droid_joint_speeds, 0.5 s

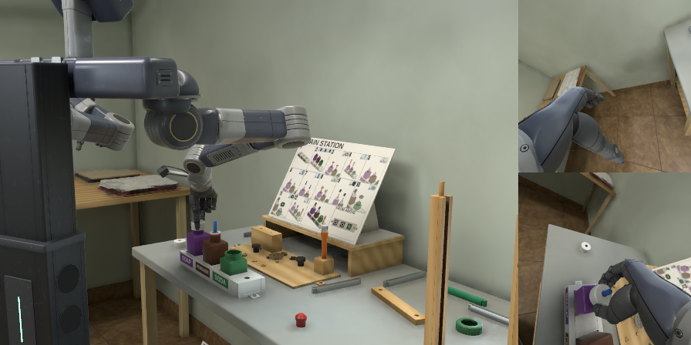R joints 31 85 -113 108 39 -53 74, 450 -31 133, -1 1 -100, 90 44 0, 33, tips 15 22 124, 24 69 125, 6 69 125, -10 43 56, -22 41 51. L joints 3 81 61 78 -37 -102 -63, 542 457 329, 0 0 -100, -100 0 0, 96, tips 15 12 123, 21 -106 124, 4 -106 125, -13 -107 122, -28 -104 102. Torso joints 640. Base. Camera -936 -930 564, 88 44 -17, 45 -89 0

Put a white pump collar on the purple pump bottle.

[-0.70, -0.40, 0.46, -0.44, 0.09, -1.63, 1.58, 0.81, 0.003, -0.001, 0.000, 0.000, 0.000, 0.000, 0.000, 0.000, 0.000, 0.000, 0.000, 0.000, 0.000, 0.000, 0.000, 0.00, 0.00, 0.00, 0.00, 0.00, 0.00, 0.00, 0.00, 0.000, 0.000, 0.000, 0.000, 0.000, 0.000, 0.000, 0.000, 0.000, 0.000, 0.000, 0.000, 0.000, 0.000, 0.000, 0.000, 0.000, 0.000, 0.000]
